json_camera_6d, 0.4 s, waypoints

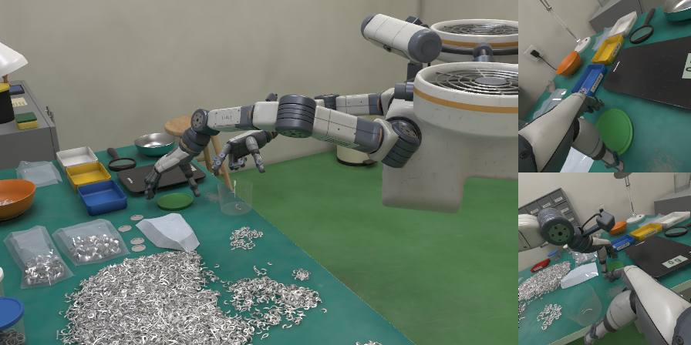R -52 -8 1543, -3 81 -59, -100 1 7, 96, tips 15 -12 123, 23 106 124, 6 106 125, -10 40 66, -21 39 60. L -219 51 1532, 4 92 39, 99 2 -14, 96, tips 15 12 123, 21 -106 124, 4 -106 126, -13 -107 122, -28 -104 102. Camera 663, -3 -92 -39
{"right": {"position": [-0.052, -0.008, 1.543], "rotation": [-0.065, -0.587, -0.807, -0.997, 0.012, 0.072], "gripper": 0.096, "thumb": [0.015, -0.012, 0.123], "index": [0.023, 0.106, 0.124], "middle": [0.006, 0.106, 0.125], "ring": [-0.010, 0.040, 0.066], "little": [-0.021, 0.039, 0.060]}, "left": {"position": [-0.219, 0.051, 1.532], "rotation": [0.137, -0.389, 0.911, 0.990, 0.015, -0.142], "gripper": 0.096, "thumb": [0.015, 0.012, 0.123], "index": [0.021, -0.106, 0.124], "middle": [0.004, -0.106, 0.126], "ring": [-0.013, -0.107, 0.122], "little": [-0.028, -0.104, 0.102]}}

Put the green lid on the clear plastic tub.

{"right": {"position": [-0.052, -0.008, 1.543], "rotation": [-0.066, -0.587, -0.807, -0.997, 0.013, 0.072], "gripper": 0.096, "thumb": [0.015, -0.012, 0.123], "index": [0.023, 0.106, 0.124], "middle": [0.006, 0.106, 0.125], "ring": [-0.010, 0.040, 0.066], "little": [-0.021, 0.039, 0.060]}, "left": {"position": [-0.216, 0.071, 1.538], "rotation": [0.139, -0.389, 0.911, 0.989, 0.015, -0.145], "gripper": 0.096, "thumb": [0.015, 0.012, 0.123], "index": [0.021, -0.106, 0.125], "middle": [0.004, -0.106, 0.126], "ring": [-0.013, -0.107, 0.121], "little": [-0.028, -0.104, 0.102]}}
